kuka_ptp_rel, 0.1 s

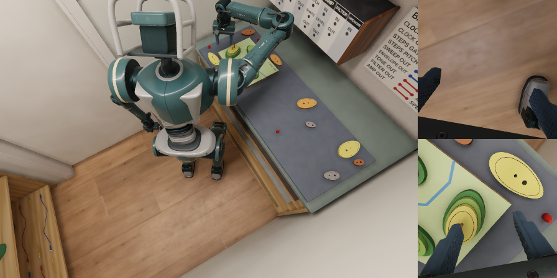R joints 103 40 -103 101 -81 84 -115, 462 -166 915, 0 0 -100, 10 100 0, 62. L joints 20 35 -114 47 -148 10 -102, 153 363 340, 0 1 -100, 0 -100 -1, 110. Torso joints 323. Base. Camera -465 -237 1773, 37 11 -92, 9 -99 -8

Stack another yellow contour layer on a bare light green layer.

R: PTP_REL {A1 -1.20, A2 -1.62, A3 0.38, A4 0.86, A5 -1.10, A6 -0.65, A7 -6.29}
R: GRIP(62.0)
L: PTP_REL {A1 -0.04, A2 0.03, A3 0.10, A4 0.04, A5 -0.11, A6 0.04, A7 0.02}
